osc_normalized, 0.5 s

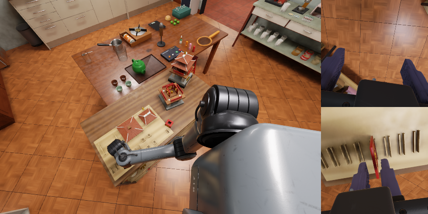R 418 -166 903, 0 -1 -100, -65 -76 0, 22. L 320 480 1028, 0 0 -100, 0 -100 0, 94. Base. Head -80 60. Camera 172 -66 1772, 9 -49 -87, -98 -18 0

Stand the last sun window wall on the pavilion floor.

[-0.002, -0.001, -0.185, 0.000, 0.000, 0.000, 0.52, 0.000, 0.000, 0.000, 0.000, 0.000, 0.000, -1.00, 0.000, 0.000, 0.000, 0.000, 0.000]
